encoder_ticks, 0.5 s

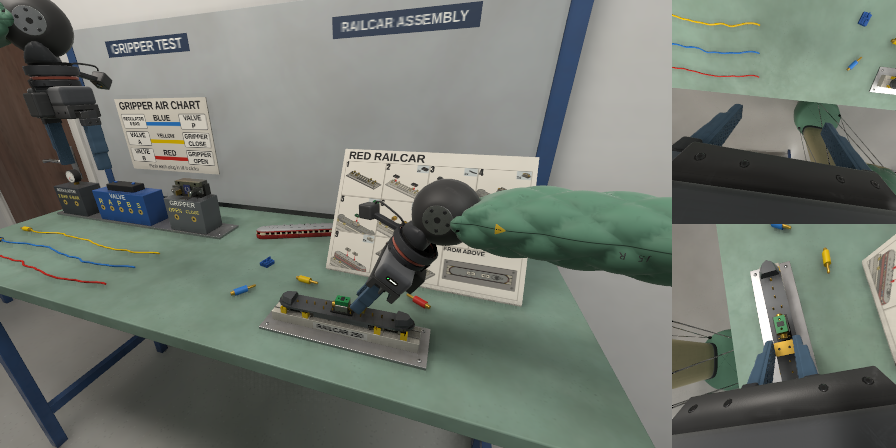R joints 87 46 -93 131 -89 54 -14, 557 4 78, -3 56 -83, 99 10 3, 26. L joints 28 112 -12 131 116 -90 33, 453 506 299, 0 0 -100, 0 -100 0, 110. Torso joints 630. Base. Camera 156 -158 405, 81 42 -40, 45 -89 -3
3044,2573,988,3533,1032,2659,1893,26,2370,3327,1910,3534,3372,1024,2421,110,630,0,0,2048

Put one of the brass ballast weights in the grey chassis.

3042,2573,988,3531,1034,2659,1887,16,2369,3327,1911,3534,3372,1023,2421,110,630,0,0,2048
